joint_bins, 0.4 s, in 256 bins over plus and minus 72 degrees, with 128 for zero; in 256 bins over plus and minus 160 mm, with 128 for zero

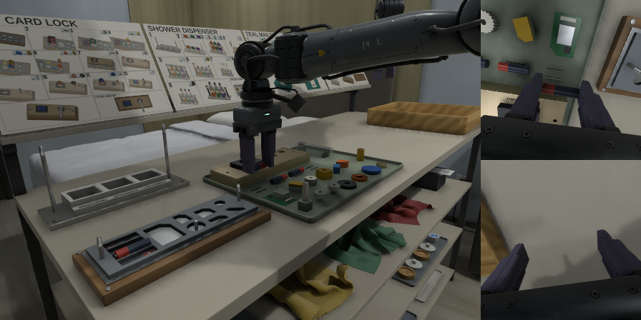R joints 76 60 -99 102 -71 -11 131, 428 -346 222, 0 0 -100, 0 100 0, 94. L joints -5 -1 12 94 2 -88 -14, 393 324 70, 1 0 -100, 0 100 0, 49. Torso joints 615. Base. Camera -42 778 271, 70 -65 -29, -69 -73 -3

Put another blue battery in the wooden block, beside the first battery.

128 128 128 128 128 128 128 255 131 127 151 133 121 121 112 108 128 128 128 128
